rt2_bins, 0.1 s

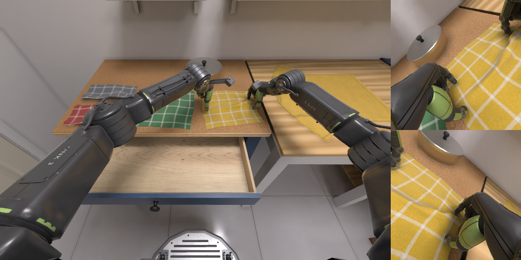R 671 -260 818, 7 9 -99, 98 16 8, 32, tips 15 15 124, 15 81 125, 6 43 74, -10 40 66, -21 39 60. L 659 -60 823, -2 -8 -100, -98 18 1, 35, tips 15 -12 124, 15 -81 125, 6 -43 74, -10 -40 66, -21 -39 60. Base. Head 0 50. Camera 101 -2 1306, 64 0 -77, 0 -100 0

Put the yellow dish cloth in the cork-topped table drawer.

0 126 128 128 128 128 128 158 128 128 128 128 128 128 128 128 128 128 128 128 128 128 128 128 128 128 128 128 128 161 128 128 128 128 128 128 128 128 128 128 128 128 128 128 128 128 128 128 128 128
